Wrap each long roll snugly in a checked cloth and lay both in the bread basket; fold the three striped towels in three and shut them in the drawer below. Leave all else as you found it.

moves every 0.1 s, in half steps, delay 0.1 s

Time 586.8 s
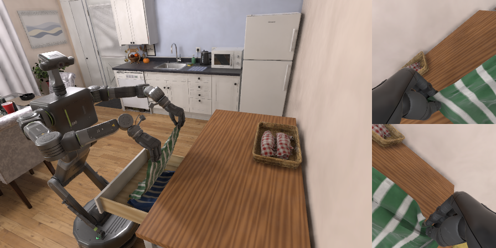C528 R456646446513599495592486462000t515537625i522550626m504548626r488547622l472549610e355608423 L480639508513599495408514538000t514458624i523450626m505451626r488453622l472451609e417610589

hold
hold
hold
R497504499 L496506502
R497512499 L496514502
R496522500 L496522502
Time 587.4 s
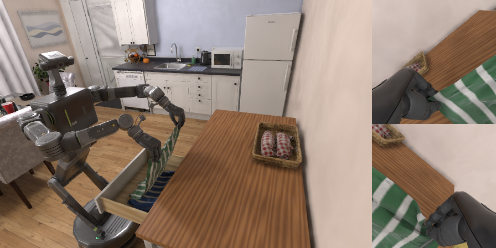C528 R456647446513599495592486462000t515537625i522550626m504548626r488547622l472549610e355608423 L480641508513599495408514538000t514458624i523450626m505451626r488453622l472451609e417611590

R496526500e503508501 L497524499
R496528500 L496526500
R494526502 L494526502
R491528504 L491526504
R487526505 L487526505
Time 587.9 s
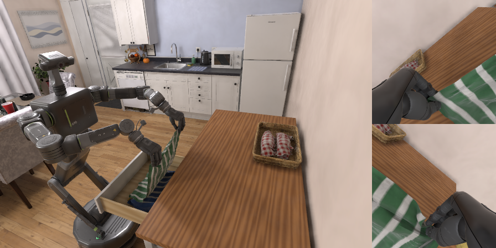C528 R455654447513599495592486462000t515537625i522550626m504548626r488547622l472549610e354611422 L480648508513599495408514538000t514458624i523450626m505451626r488453622l472451609e416614591

R483524505 L483524505e497506514
R481522506 L482522508e497508514
R479520507 L480518509e497508514
R477518508 L477520508
R477518508 L477518508497500499500
